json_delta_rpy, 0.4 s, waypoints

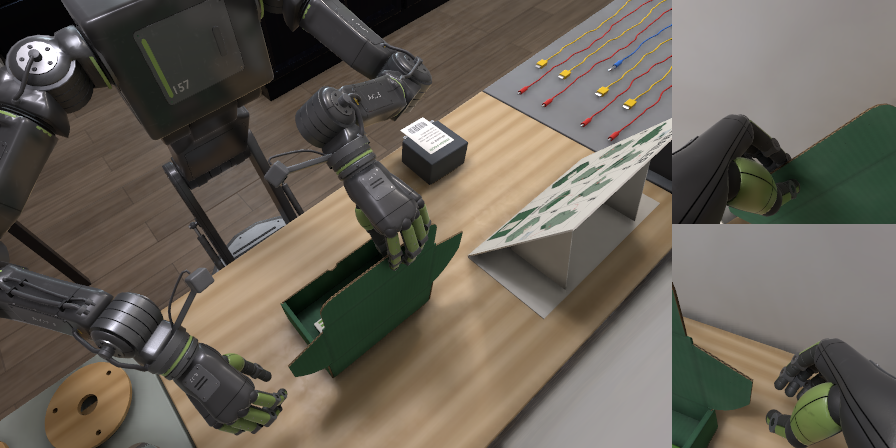R 591 -203 181, 8 43 -90, 100 1 9, 23, tips 15 28 124, 21 66 125, 4 66 125, -13 66 122, -27 68 109. L 589 39 285, 32 -1 -95, -95 -1 -32, 1, tips 15 -35 124, 21 -51 125, 4 -52 125, -13 -52 122, -28 -55 109. Base. Camera 819 -171 807, -52 28 -81, 60 80 -10

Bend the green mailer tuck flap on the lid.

{"right": {"position": {"x": 0.6, "y": 0.3, "z": 0.2}, "rotation": {"roll": -0.3, "pitch": 0.0, "yaw": 0.1}, "grip": 0.23, "thumb": {"thumb_x": 0.1, "thumb_y": -0.1, "thumb_z": 0.0}, "index": {"index_x": 0.0, "index_y": 0.1, "index_z": 0.0}, "middle": {"middle_x": 0.0, "middle_y": 0.1, "middle_z": 0.0}, "ring": {"ring_x": 0.0, "ring_y": 0.4, "ring_z": 0.0}, "little": {"little_x": -0.1, "little_y": -0.1, "little_z": 0.0}}, "left": {"position": {"x": -8.4, "y": -1.2, "z": -2.0}, "rotation": {"roll": -0.3, "pitch": -2.8, "yaw": 0.4}, "grip": 0.00, "thumb": {"thumb_x": 3.0, "thumb_y": -31.0, "thumb_z": -14.0}, "index": {"index_x": -1.4, "index_y": 13.1, "index_z": -7.0}, "middle": {"middle_x": 1.0, "middle_y": 7.0, "middle_z": -4.0}, "ring": {"ring_x": 0.6, "ring_y": 6.3, "ring_z": -2.2}, "little": {"little_x": 0.4, "little_y": 2.9, "little_z": -0.4}}, "base": {"forward": -0.6, "left": 0.3, "turn_left": 0.0}}
